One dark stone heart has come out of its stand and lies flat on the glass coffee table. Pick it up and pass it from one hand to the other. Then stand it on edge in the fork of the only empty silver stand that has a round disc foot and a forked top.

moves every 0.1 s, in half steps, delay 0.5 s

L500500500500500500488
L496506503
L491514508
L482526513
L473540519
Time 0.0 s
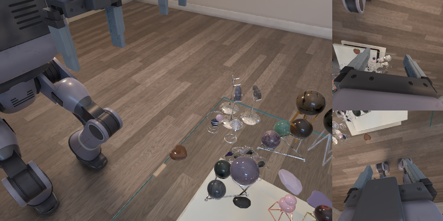C541 R466548342500600500438500421094e402504313 L505560447501600499561500579094e466516508

L468556513
L468566501498500500500
L476570480498500498500
L487568456498502498500
L495564434498502498500
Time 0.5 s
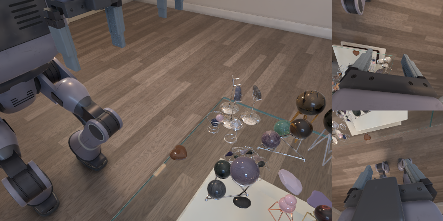C541 R466548342500600500438500421094e402504313 L502565449501600499561500579082e464516510

L503560422497502496500
L508558416497502494500e560662446
L510560411497500494500e549648427
L509560407497500494500
L507560410497502494500
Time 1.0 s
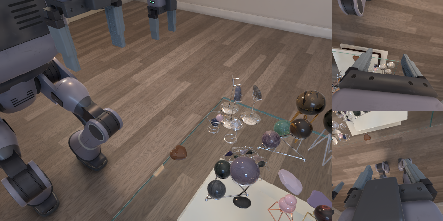C541 R466548342500600500438500421094e402504313 L496583443502600498562500578082e463516510

L507562408495502497500
L509562409495502497500
L509560409495500495500
L507562410495500495500
L509562409497502494500
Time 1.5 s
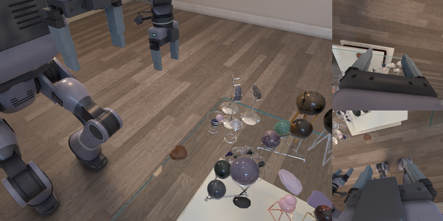C541 R466548342500600500438500421094e402504313 L498599420506600496562500578082e478554494

L510560411497502494500
L510560411495500497500
L510560411495500497500
L509554419495500495500
L507546434
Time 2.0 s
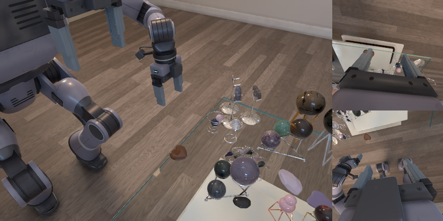C541 R466548342500600500438500421094e402504313 L500617395509599493563500578082e481572471

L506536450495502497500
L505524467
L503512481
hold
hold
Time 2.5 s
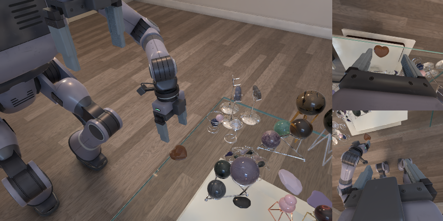C541 R466548342500600500438500421094e402504313 L502632372512599491563500578082e478580449

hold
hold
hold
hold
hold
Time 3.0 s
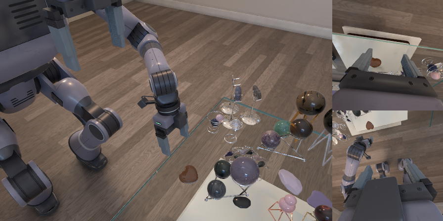C541 R466548342500600500438500421094e402504313 L503637365513598489564500577082e477582441

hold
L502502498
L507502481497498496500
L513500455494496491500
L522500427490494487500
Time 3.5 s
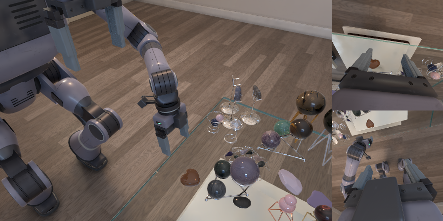C541 R466548342500600500438500421094e402504313 L503637365513598489564500577082e477582441

L528502410487494484500
L525500421487494484500
L517498444490496489500
L510500472495498495500
hold
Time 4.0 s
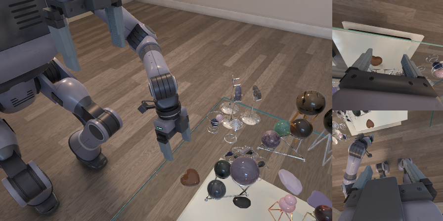C541 R466548342500600500438500421094e402504313 L505637359518597486562500579082e476582438

L500500500
hold
L500500500
hold
hold
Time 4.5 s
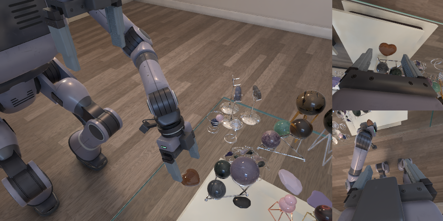C541 R466548342500600500438500421094e402504313 L509637344527594480559500581082e473579423

hold
hold
hold
hold
hold
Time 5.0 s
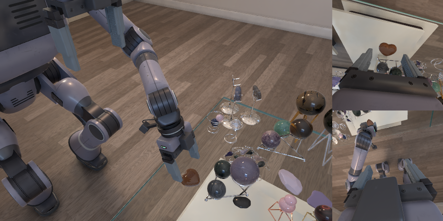C541 R466548342500600500438500421094e402504313 L509637344527594480559500581082e473579423

hold
hold
hold
hold
hold
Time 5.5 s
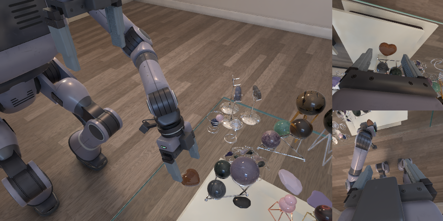C541 R466548342500600500438500421094e402504313 L509637343527594480559500581082e473579423

hold
hold
hold
hold
hold
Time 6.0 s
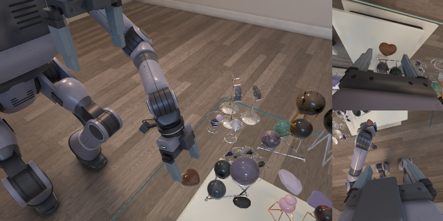C541 R466548342500600500438500421094e402504313 L509637343527594480559500581082e473579423

hold
L502514500500502500500
L504528497
L503540495500504500500
L507542493
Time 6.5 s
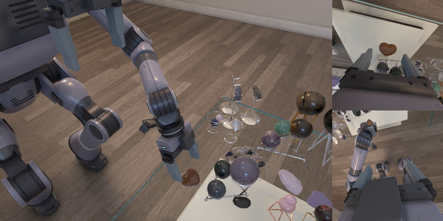C541 R466548342500600500438500421094e402504313 L509637343527594480559500581082e473579423

L507532495
L507518495
L504508497
hold
hold
